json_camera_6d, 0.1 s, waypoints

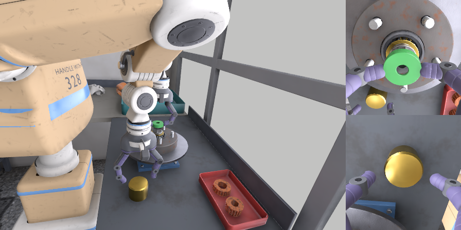R -98 175 502, -8 92 38, -95 5 -31, 68, tips 0 -43 146, 0 42 147. L -54 41 645, -8 92 38, 96 -3 27, 36, tips 0 26 130, 0 -27 130. Base. Camera 427, 8 -92 -38
{"right": {"position": [-0.098, 0.175, 0.502], "rotation": [0.306, 0.388, -0.869, -0.949, 0.048, -0.312], "gripper": 0.068, "thumb": [0.000, -0.043, 0.146], "index": [0.000, 0.042, 0.147]}, "left": {"position": [-0.054, 0.041, 0.645], "rotation": [-0.256, -0.382, 0.888, 0.963, -0.027, 0.266], "gripper": 0.036, "thumb": [0.000, 0.026, 0.130], "index": [0.000, -0.027, 0.130]}, "base": [0.000, 0.000, 0.000]}

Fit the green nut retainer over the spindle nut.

{"right": {"position": [-0.099, 0.193, 0.510], "rotation": [0.306, 0.388, -0.869, -0.949, 0.049, -0.312], "gripper": 0.068, "thumb": [0.000, -0.043, 0.146], "index": [0.000, 0.043, 0.147]}, "left": {"position": [-0.055, 0.051, 0.649], "rotation": [-0.256, -0.382, 0.888, 0.964, -0.028, 0.266], "gripper": 0.021, "thumb": [0.000, 0.020, 0.128], "index": [0.000, -0.019, 0.128]}, "base": [0.000, -0.001, 0.000]}
